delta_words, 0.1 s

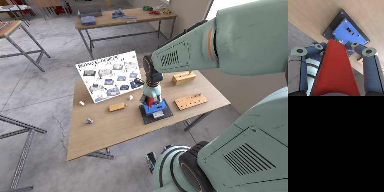R 36 470 302, -2 100 -1, 86 3 50, 42, tips 0 -31 146, 26 16 146, -22 13 145. Base. Camera 658, 0 81 58, 100 0 0

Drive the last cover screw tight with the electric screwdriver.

R right 21 up 14 away 6 cw 2 close 14t500540477i453476461m540475464 B500500500
